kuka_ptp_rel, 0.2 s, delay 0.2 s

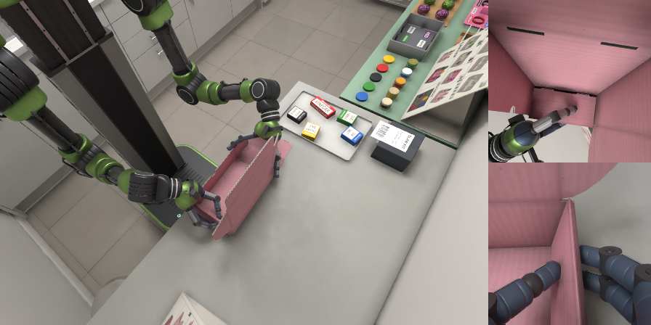R joints -8 -8 123 38 -68 71, 564 -98 49, 82 2 -58, 9 -99 9, 10, tips 0 -14 141, 12 13 145, -12 12 143. L joints 11 3 115 44 -75 -158, 529 120 62, 4 -81 -59, 99 10 -7, 126, tips 0 90 135, 12 -96 132, -12 -90 136. Torso joints 556. Base. Camera 850 -194 844, -38 33 -87, 76 64 -9

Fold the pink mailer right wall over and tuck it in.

R: PTP_REL {A1 0.28, A2 -0.02, A3 -0.01, A4 0.20, A5 -0.14, A6 -0.23}
R: GRIP(0.0)
L: SET_index({index_x 0.0, index_y 1.1, index_z 1.1})
L: SET_middle({middle_x 0.0, middle_y 1.1, middle_z 1.1})
